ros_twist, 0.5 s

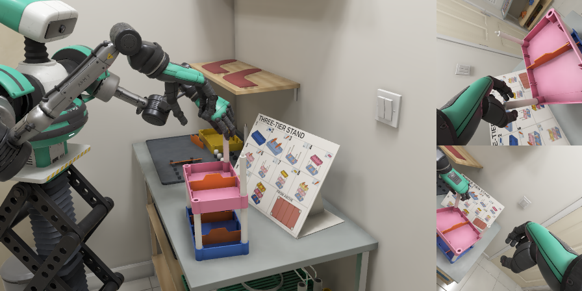R 552 -246 443, 12 11 -99, 75 64 16, 29, tips 15 25 124, 21 69 125, 4 69 125, -12 70 122, -28 72 109. L 542 120 280, 28 42 -86, -77 64 5, 28, tips 15 -25 124, 23 -69 125, 7 -69 125, -10 -41 64, -22 -39 58. Base. Camera 802 -1091 694, -21 91 -34, 98 21 -4

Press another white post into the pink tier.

right_twist: {linear: {x: 0.000, y: 0.000, z: 0.000}, angular: {x: 0.00, y: 0.00, z: 0.00}}
right_gripper: {position: 0.030}
right_thumb: {thumb_x: 0.000, thumb_y: 0.000, thumb_z: 0.000}
right_index: {index_x: 0.000, index_y: 0.000, index_z: 0.000}
right_middle: {middle_x: 0.000, middle_y: 0.000, middle_z: 0.000}
right_ring: {ring_x: 0.000, ring_y: 0.000, ring_z: 0.000}
right_little: {little_x: 0.000, little_y: 0.000, little_z: 0.000}
left_twist: {linear: {x: 0.000, y: 0.006, z: 0.006}, angular: {x: -0.54, y: 0.38, z: 0.04}}
left_gripper: {position: 0.029}
left_thumb: {thumb_x: 0.000, thumb_y: 0.000, thumb_z: 0.000}
left_index: {index_x: 0.000, index_y: 0.000, index_z: 0.000}
left_middle: {middle_x: 0.000, middle_y: 0.000, middle_z: 0.000}
left_ring: {ring_x: 0.000, ring_y: 0.002, ring_z: 0.003}
left_little: {little_x: 0.000, little_y: 0.000, little_z: 0.000}
cmd_vel: {linear: {x: 0.000, y: 0.000}, angular: {z: 0.000}}
